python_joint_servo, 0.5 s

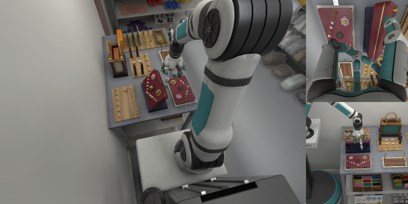R joints 6 15 116 1 49 -44, 520 -48 203, 0 1 -100, 80 60 0, 22, tips 0 -20 132, 92 -30 143, 11 15 133, -11 15 133, -92 -30 144. Torso joints 755. Base. Head -12 60. Camera 7 173 825, 49 -10 -87, -21 -98 0
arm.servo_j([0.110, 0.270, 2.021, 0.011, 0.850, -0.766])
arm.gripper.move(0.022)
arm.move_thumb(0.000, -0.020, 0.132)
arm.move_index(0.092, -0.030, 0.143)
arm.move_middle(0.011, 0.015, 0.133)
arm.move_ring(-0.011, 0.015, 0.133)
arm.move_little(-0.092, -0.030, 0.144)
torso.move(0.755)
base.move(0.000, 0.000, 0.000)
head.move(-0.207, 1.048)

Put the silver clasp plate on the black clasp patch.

arm.servo_j([0.279, 0.444, 2.009, -0.004, 0.683, -0.669])
arm.gripper.move(0.007)
arm.move_thumb(0.000, -0.016, 0.130)
arm.move_middle(0.010, 0.012, 0.131)
arm.move_ring(-0.009, 0.013, 0.131)
